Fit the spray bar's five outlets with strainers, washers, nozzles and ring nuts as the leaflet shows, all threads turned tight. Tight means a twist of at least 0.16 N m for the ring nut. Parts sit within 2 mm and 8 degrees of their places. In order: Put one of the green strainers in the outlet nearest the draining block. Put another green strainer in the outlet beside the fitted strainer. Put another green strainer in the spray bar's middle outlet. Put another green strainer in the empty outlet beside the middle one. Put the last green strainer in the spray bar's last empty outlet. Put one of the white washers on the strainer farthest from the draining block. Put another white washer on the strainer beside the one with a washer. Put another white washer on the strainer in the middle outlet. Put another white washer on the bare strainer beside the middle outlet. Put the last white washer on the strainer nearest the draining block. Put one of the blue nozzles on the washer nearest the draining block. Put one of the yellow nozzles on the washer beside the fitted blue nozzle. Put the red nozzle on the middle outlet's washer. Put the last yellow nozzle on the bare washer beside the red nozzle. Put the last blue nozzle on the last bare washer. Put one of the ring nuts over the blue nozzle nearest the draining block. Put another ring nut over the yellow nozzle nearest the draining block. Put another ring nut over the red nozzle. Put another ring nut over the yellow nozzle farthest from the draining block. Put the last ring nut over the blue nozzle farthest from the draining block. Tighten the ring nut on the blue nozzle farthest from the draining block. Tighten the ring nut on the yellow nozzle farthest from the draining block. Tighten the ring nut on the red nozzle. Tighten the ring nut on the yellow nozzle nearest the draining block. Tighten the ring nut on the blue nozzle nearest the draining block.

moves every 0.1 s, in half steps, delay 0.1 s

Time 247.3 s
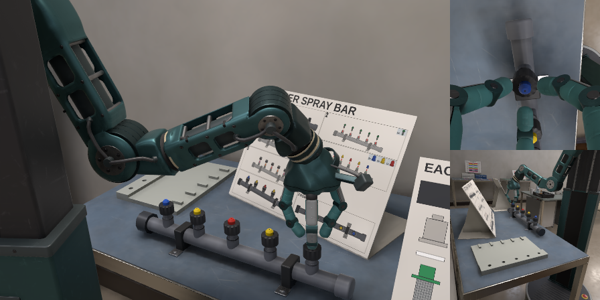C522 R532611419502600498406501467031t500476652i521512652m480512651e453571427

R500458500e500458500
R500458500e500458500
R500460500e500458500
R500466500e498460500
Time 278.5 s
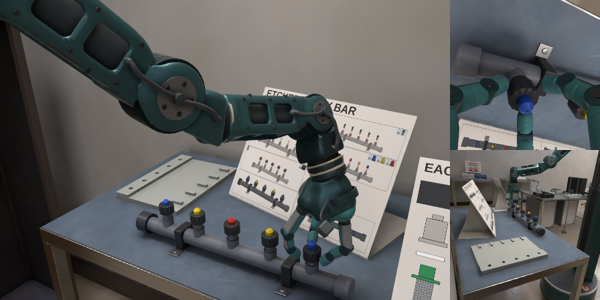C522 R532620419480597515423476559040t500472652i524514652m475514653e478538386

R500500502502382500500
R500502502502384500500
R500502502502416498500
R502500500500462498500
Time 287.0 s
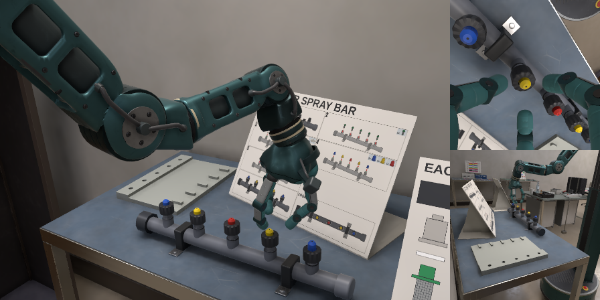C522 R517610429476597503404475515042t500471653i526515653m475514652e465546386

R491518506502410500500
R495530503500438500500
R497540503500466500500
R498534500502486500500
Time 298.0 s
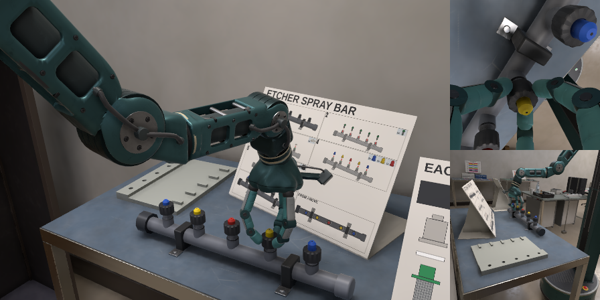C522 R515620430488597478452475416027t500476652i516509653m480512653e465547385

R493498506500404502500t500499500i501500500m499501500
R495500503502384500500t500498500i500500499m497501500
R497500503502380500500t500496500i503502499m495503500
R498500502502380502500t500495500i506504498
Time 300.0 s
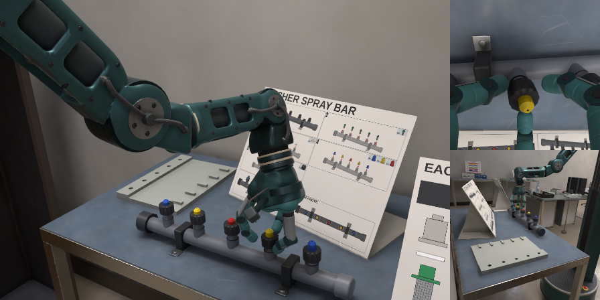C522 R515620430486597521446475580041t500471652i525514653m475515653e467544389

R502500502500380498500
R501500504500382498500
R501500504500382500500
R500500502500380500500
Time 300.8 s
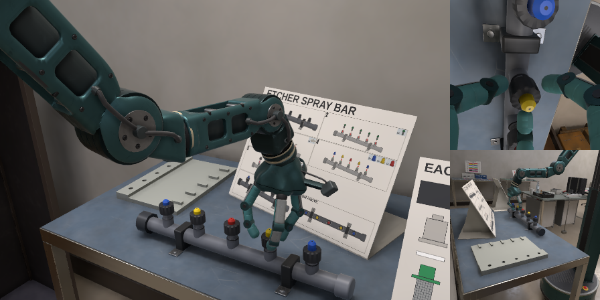C522 R515620431480597487418476449041t500471652i525514653m475515653e464547385

R500500500500500500500
hold
Rt500502500i497498500m503498500
R500500500500502500500t500504500i495497500m505497500
R500500500500512500500t500504500m505497500
R500500498500552500500t500504501i495497500m505497500
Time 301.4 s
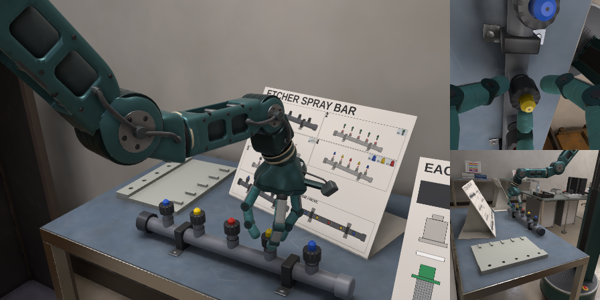C522 R515620431480597487418476449036t500473652i523513653m477513653e464547385

R499500496500594500500t500504501i495497500m505497500
R499500494500616500500t500499500i495497500m505497500
R499500494498620500500t500503499i498499499m502499499
R497502497498620500500t500511495i490494494m511494494
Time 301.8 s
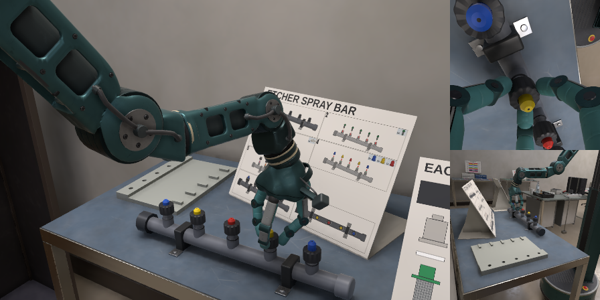C522 R515620430476597501403476503029t500475654i519511653m481511654e464547386

R498500498500620500500t500519492i482489489m520488488
R497500497500620500500t500523489i477486485m526485483
R496500499498620500500t500522490m525485484
R496498499498620500500i478487486m525485484
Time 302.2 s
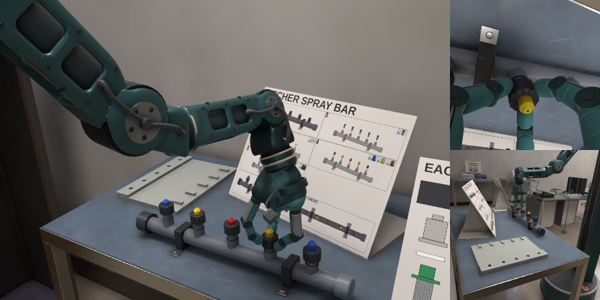C522 R515621430486597520441475577026t500477652i517510652m482511653e466545388

R496498499500620500500m525485484
R496498499500618502500m525485484
R496498501500618502500
R496498501500620502500
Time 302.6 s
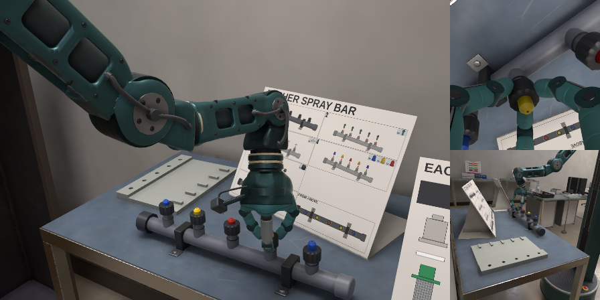C522 R515621430504597524513476596026t500477652i517510652m482511653e468543390

R496498501500618500500
R497498503500618500500
R497498503502620500500
R497498503502620500500
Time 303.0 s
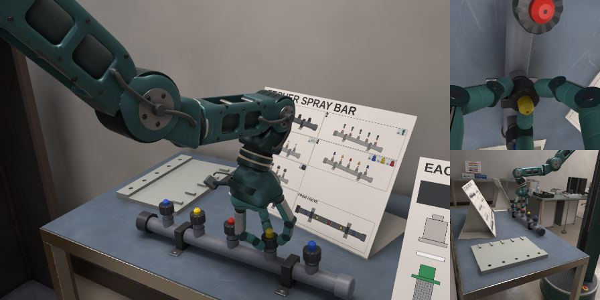C522 R515621430522597509588476542025t500477652i517510652m482511653e470542390

R498498502502620500500
R498498502502620500500
R498498502502620498500
R500498502502620498500
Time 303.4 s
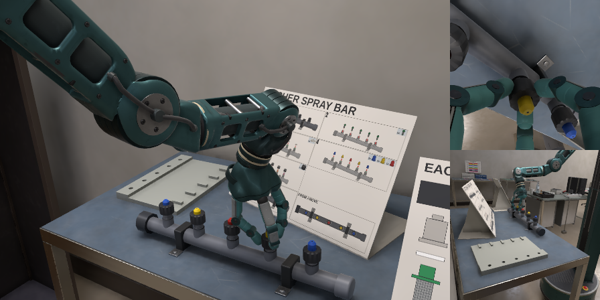C522 R515621430522597491592476468025t500477652i517510652m482511653e469543388

R500498502502620498500
R500498502502620498500
R500498502501620496500
R502498500499622496500
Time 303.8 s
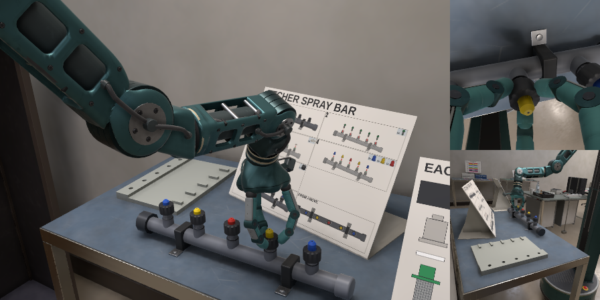C522 R515621430504597476523475406025t500477652i517510652m482510653e467545386

R502498500499614496500
R500498502501570496500t500520491m525484484
R498498502501526496500m525484484
Rm524484484
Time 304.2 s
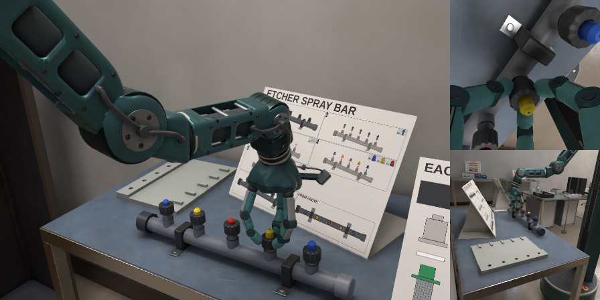C522 R515621430487597479453475416025t500477652i517510652m482510652e465547385

Rm524484484
Rt500516494i482490491m519488489
R498498502500496500500t500505498i494497497m507496497
R498498502500488500500t500499500i501500500m499500500
R498498502500448500500t500499500
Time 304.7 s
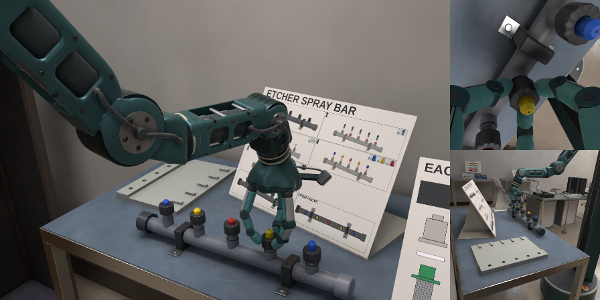C522 R515621430488597479451476416026t500477653i518510652m482510653e465547385

R497498503500404498500t500499500i501500500m498501500
R498500502500382498500t500498499i501500499m498501500
R498500502500380500500t500495499i504503499m494504500
R500498500500380502500i504503499
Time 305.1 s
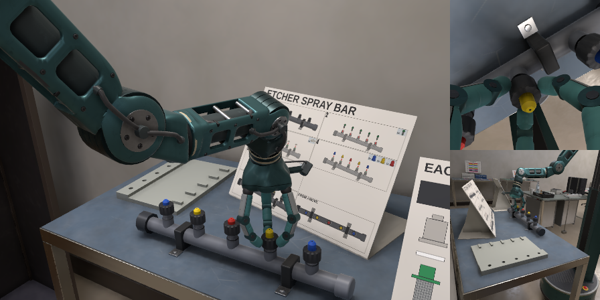C522 R514621430502597475506475403032t500474653i521512653m480511653e465547385

R498500498500382502500t500499500i505503500
R500500498500382500500i502501500
R500500498500380500500
R499500496500380502500
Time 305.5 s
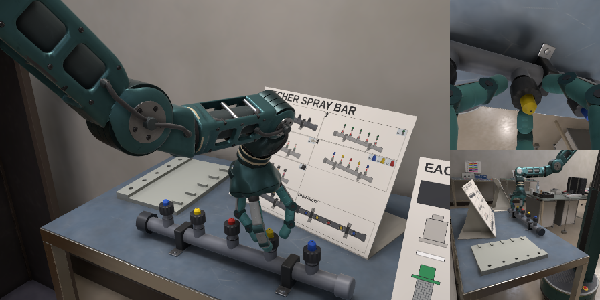C522 R514621430520597486579475444042t500471652i526515652m475514653e468545387

R499498496500382502500
R501498496500382500500
R500500498498380500500
R500500500498380500500
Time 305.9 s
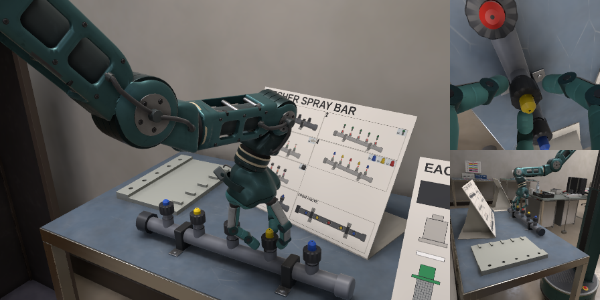C522 R514621430524597507593475526042t500471652i526515652m475514653e469543388

R500500500498380500500
R502500500500382500500
R502500500500380500500
R502500500500380500500
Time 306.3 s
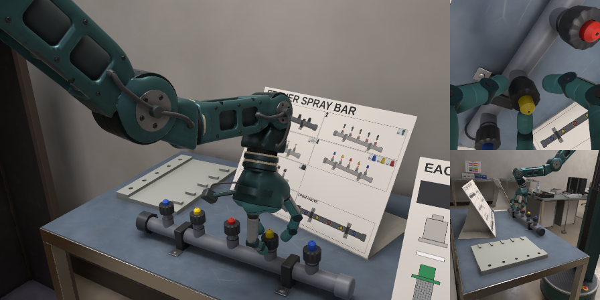C522 R515621430510597523538475589042t500471652i526515652m475514653e469542390

R502500500498382500500
R502500500498382500500
R502500502500380500500
R502500502502380500500
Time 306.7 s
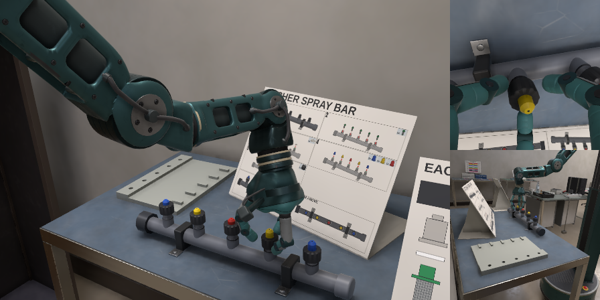C522 R515621430488597521455476586042t500471652i526515652m475515653e467544389

R502500502502382500500
R500500502500382498500
R501500504500382498500
R500500502500380500500
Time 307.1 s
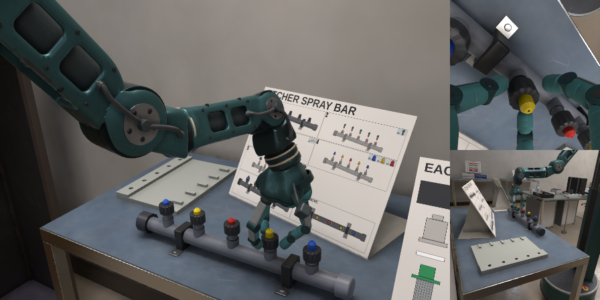C522 R515621430476597505405475519042t500471652i526515652m475515653e465546387

R500500502502388500500
R500500502502430500500
R502500500
R502500498500496500500
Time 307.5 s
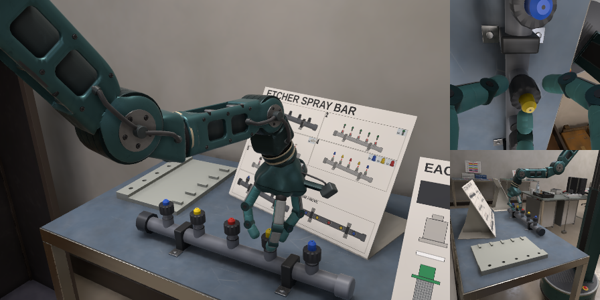C522 R515621431479597487417476450042t500471652i526515652m475515653e464547386

hold
hold
R498500500500504500500t500502500i498499500m503498500
R498500498500512500500t500504500i496498500m505497500
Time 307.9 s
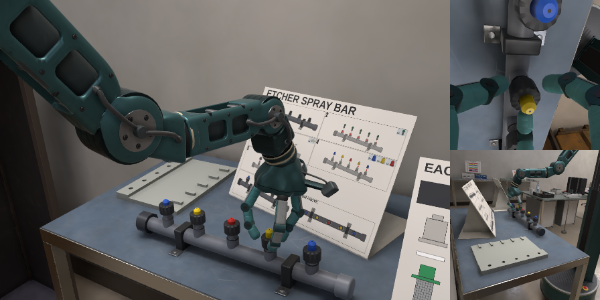C522 R515621431480597487418476448042t500471652i526515652m475515653e464547385

R499500496500552500500t500504500
R501500496500594500500t500504500i496498500m505497499
R499500496500616500500t500499500i496498500m505497500
R499500496500620500500t500499500i496498500m505497500
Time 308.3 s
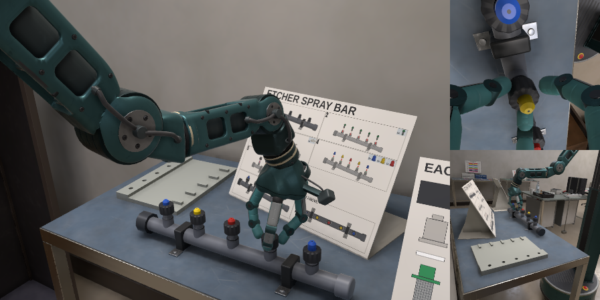C522 R515621430476597496405476481033t500475653i522513652m480512653e464547386

R499500496498620500500i496498500m500500499
R500500498498620500500i496498500m500500499
R498500498498620498500i496498500
R498500498500620498500t500505498i495497497m509495497
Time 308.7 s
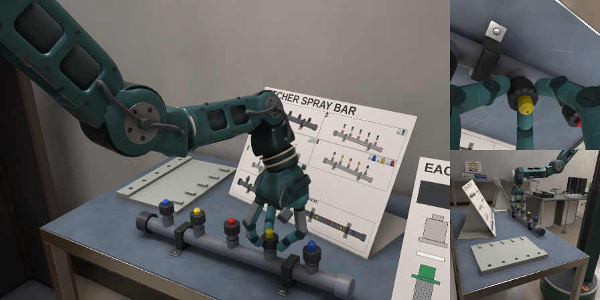C522 R514621430481597516426475562031t500473653i518510652m480512653e466545388

R498500498500618500500t500515494i484491490m520488490
R498500500500620502500t500522489i474485482m530483481
R498498500500620502500t500523489i472484480m532481478
R496498501500620502500
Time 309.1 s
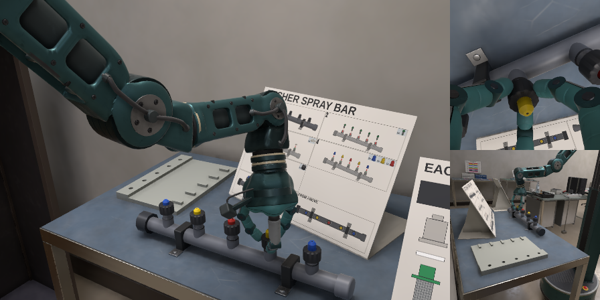C522 R514621430498597524491476597026t500477651i516509652m481511653e468543390

R498498500500620502500
R498498500500620502500t500521490
R498498500502620500500
R498498500502620500500
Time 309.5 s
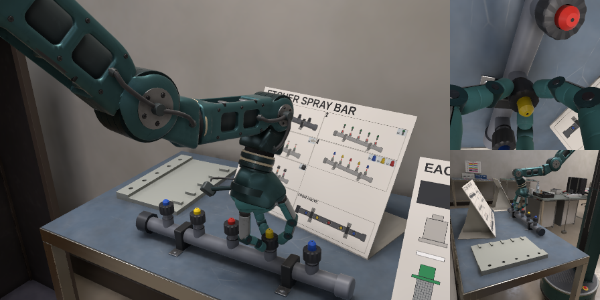C522 R514621431520597514576476560025t500478651i516509651m481511653e470542390

R498498500502620500500
R498498502502620502500
R498498500504620499500
R498498500504622499500
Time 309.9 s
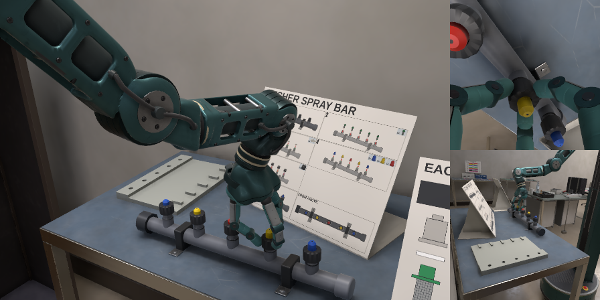C522 R515621431524597493595475479025t500478651i516509651m481511653e470542389

R498498500502622500500
R498498502502620498500
R500498500502620498500
R500498500502622498500i472485481m532483478
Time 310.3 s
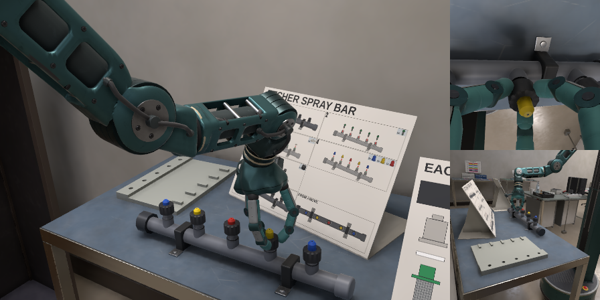C522 R515621430510597477543475413025t500477651i516509651m482511653e468545387

R500498500502622498500m532483478
R500498500502612498500i472485481m532483478
R497496503502570498500i472485481m532483478
R497498507501528496500t500523489i474486483m532484478
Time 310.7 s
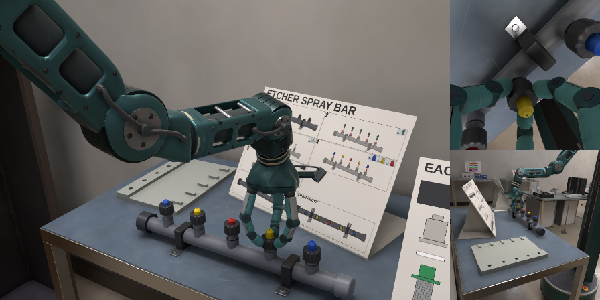C522 R515621430489597477461475411025t500476652i515508651m482511653e466547385

Ri473486482m531484479
Ri473485481m531484479
Ri473485481m531484479
R499498504502510500500i472485481m531484479
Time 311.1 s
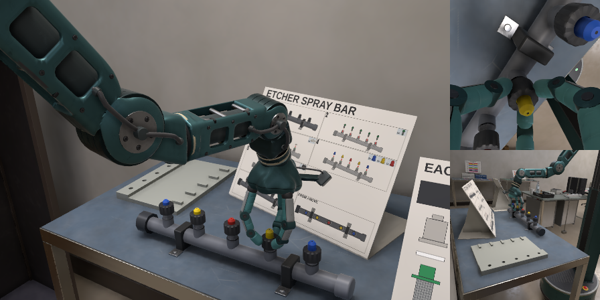C522 R515621430488597479451475416025t500476652i516509652m482510653e465547385

R499498504502516500500i472485481m531484479
Ri473485481m530484479
R499498506500506500500m530485479
Rm530485479
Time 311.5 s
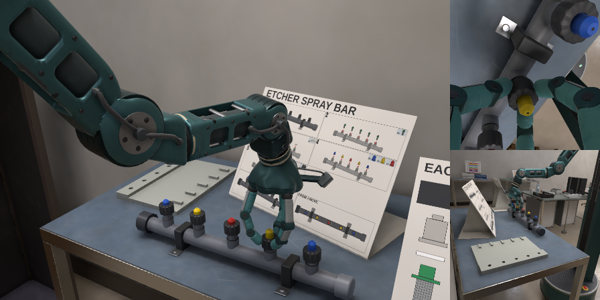C522 R515621430487597480447476419025t500476652i516509652m483510652e464547385

Rm530485479
R501498504t500517492i478488487m524488485
R501498504500506498500t500506498i492496497m509496496
R499498504500508498500t500499500i501500500m499500500
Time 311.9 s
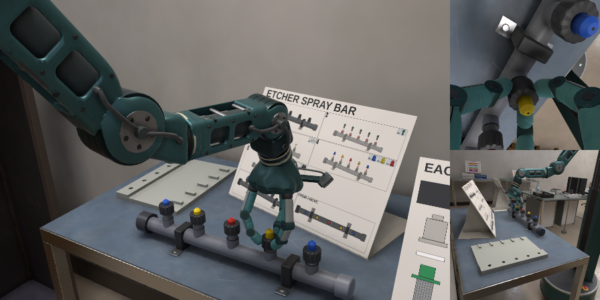C522 R515621430486597480446475419025t500476651i517510652m482510653e465547385

Rt500499500
R500498502500506500500t500498500i500500499m499501500
R500486502t500498500i500500499m498501500
R500474500500500500500t500495500i504502499m495503499
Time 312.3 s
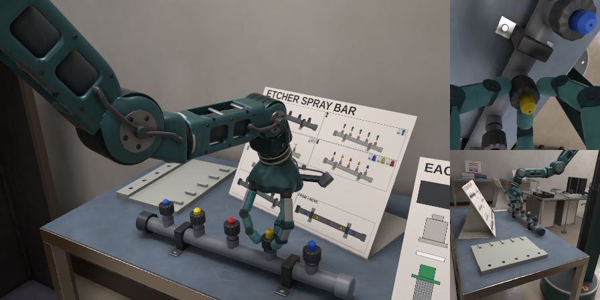C522 R515621430485597480443475422031t500474652i520511653m480511653e465547385

R498464502502486500500i506503499m494503499
R497462503500466500500t500498500i505503500
R493472504500440500500t500501500m498501500
R489484507500416500500t500501501
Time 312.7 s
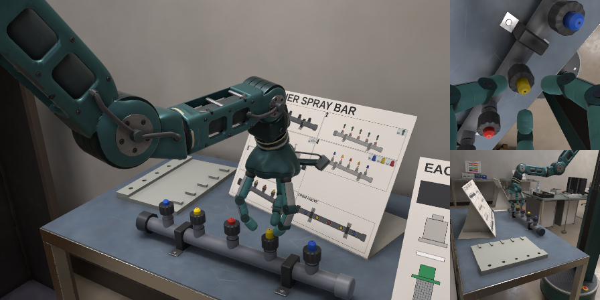C522 R514613431490597478457476413041t500470652i525514652m475514652e464548384

R487490507498400500500
R488490509498392502500
R488492509500390502500
R487494507500390502500
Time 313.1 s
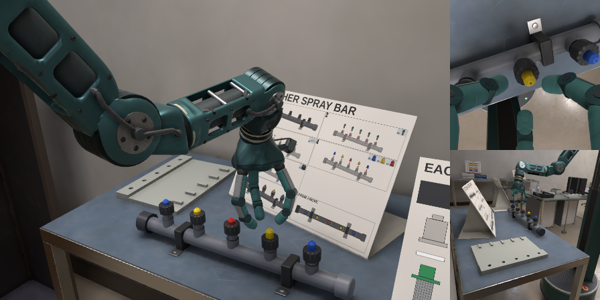C522 R512611432507597476528475407041t500471653i525514652m475514652e464548385

R487494507500390502500
R489494507500390502500
R489494507500390500500
R489496505499392496500
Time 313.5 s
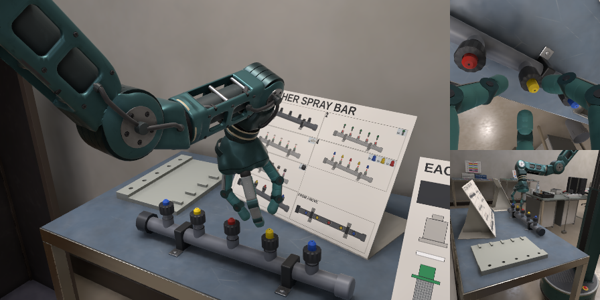C522 R510610434522597490587475458041t500471653i525514652m475514652e464546387

R487498505503398479500
R486500503510402461500
R486500501512402462500
R488498501507398474500
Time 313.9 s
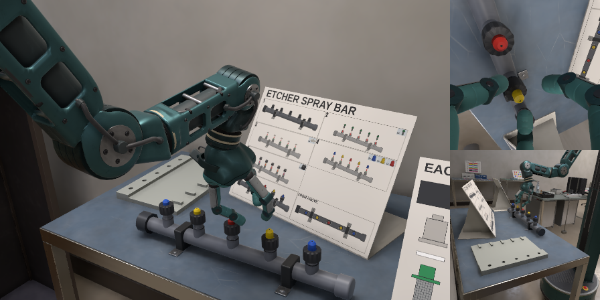C522 R507609435539590517587458527041t500471653i525515652m475514652e457551383

R491498504498394484500
R493498508492390492500
R494498510483392498500
R494498510474396502500
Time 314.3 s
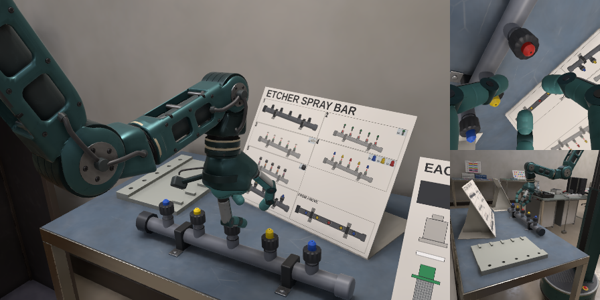C522 R505608437527587541545451574041t500471653i525515652m475514652e453554378

R492498510464398506500
R492498510461400509500
R492498510474398504500
R490500508490394500500
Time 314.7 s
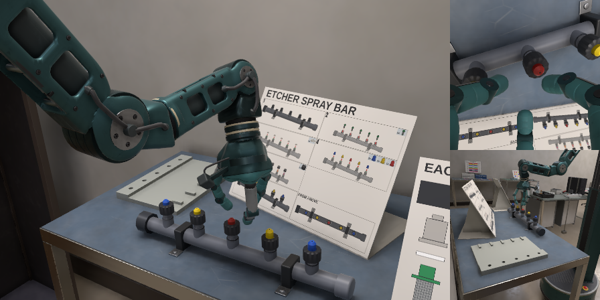C522 R503608439492597525470474592041t500471653i525514652m475514652e459548389

R489502507498390498500
R489502507500390500500
R489504507502390500500
R490506508502390500500
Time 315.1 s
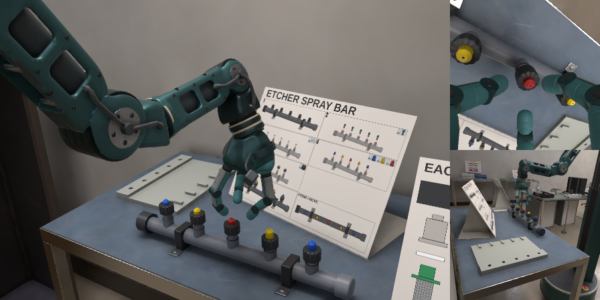C522 R500609440478597510412476542041t500471653i525515652m475514652e458548390

R490508510500390500500
R490508510500392500500
R490512508502400500500
R491518506502414500500
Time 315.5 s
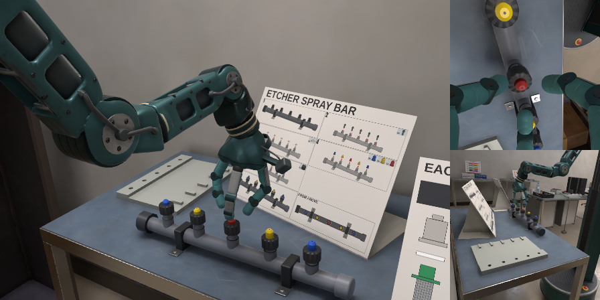C522 R498610442476597493407475474041t500471653i525515652m475514652e456549389

R493528504502442500500
R496538501502468500500
R500536498500486500500
R500524500
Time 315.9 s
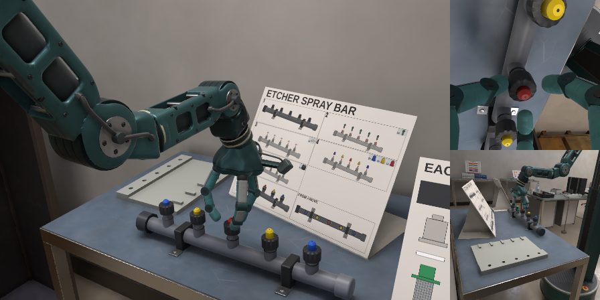C522 R497617442482597483429476434041t500471653i525515652m475514652e455550388

R500510500
R500504500
hold
hold
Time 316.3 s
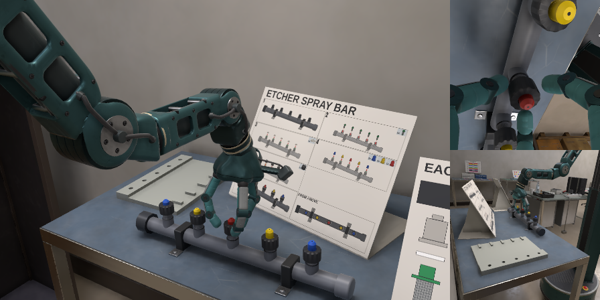C522 R497620442482597483429476433041t500471653i525515652m475514652e455550388

R500498500500502500500t500504500i499499501m502499501
R500500500500512500500t500506500i497498501m504498501
R502500498500552500500t500506500i496498500m504498500
R501500496500596500500t500506500i495497500m506497500
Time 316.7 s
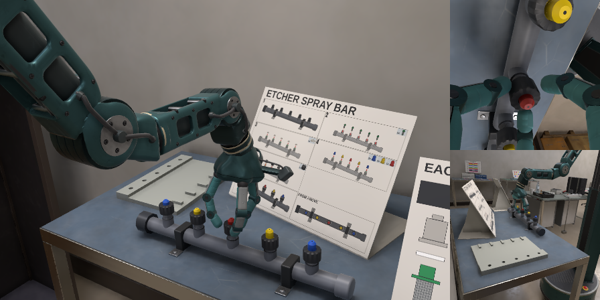C522 R497620442481597485424476440036t500475653i524514653m477513653e455550388

R501500494500616500500t500501500i495497500m506497500
R499500494500618500500t500500499i495497500m505497500
R497502495498620500500i495497500m501499499
R497502497498620500500t500511496i492495496m510494495
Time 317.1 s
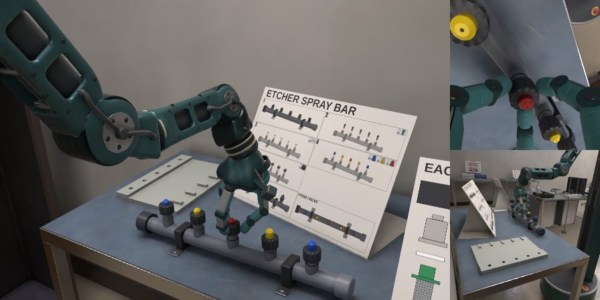C522 R497619442476597505404475516030t500475653i519511653m481511654e455549389

R498500498498620498500t500519493i484491491m519489489
R498500498500620500500t500524489i478487485m527484483
R496500499500620500500m527484483
R496498501500620500500t500522490i479488487
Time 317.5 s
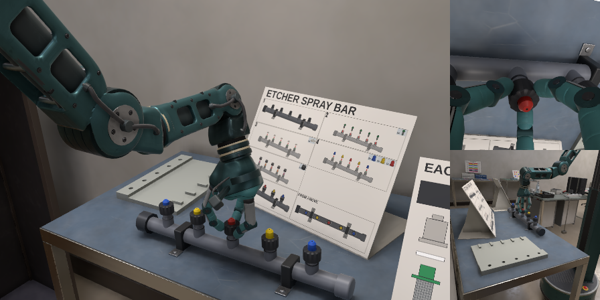C522 R497620442488597522453475585026t500477653i516510652m481511653e457547391

R496498501500620500500m526484484
R496498501500620502500m526484484
R498498500500618502500
R498498500500618502500m526483484
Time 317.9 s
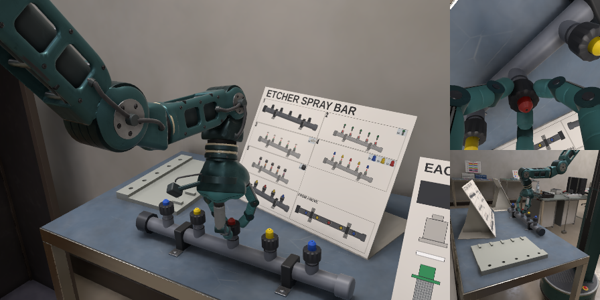C522 R497620442510597522537476590026t500478652i516509652m481511653e459546393

R498498502500618500500m526483484
R498498502502620500500m526483484
R498498502502620500500m526483483
R498498502502620500500i479489487m526483483
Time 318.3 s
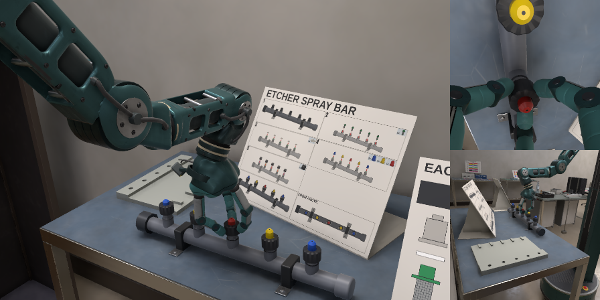C522 R497620442523597507593476529026t500478652i517510652m481511653e460546393

R500498502502620500500m526483483
R500498502502620498500m526483483
R500498500502620498500i479489487m526482483
R500500500502620498500i479489487m526482483
